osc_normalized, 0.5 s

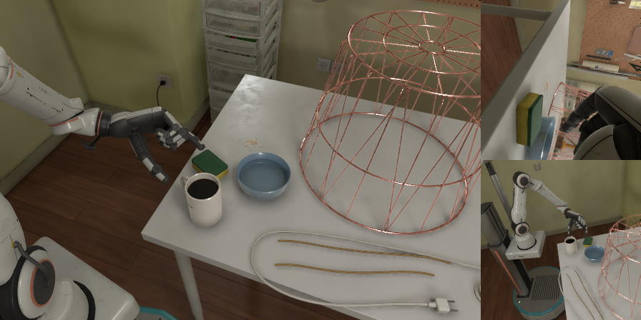R 504 8 96, -6 -87 -48, 99 -10 6, 77, tips 21 -1 177, 21 132 178, 9 62 106, -14 57 94, -30 56 84. Camera 65 -437 756, 58 35 -74, 52 -86 0

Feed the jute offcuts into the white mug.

[0.018, -0.220, 0.244, 0.318, 0.265, 0.141, 0.29, 0.001, 0.108, 0.000, 0.000, -0.094, 0.002, 0.000, 0.000, 0.000, 0.000, 0.000, 0.000, 0.000, 0.000, 0.000]
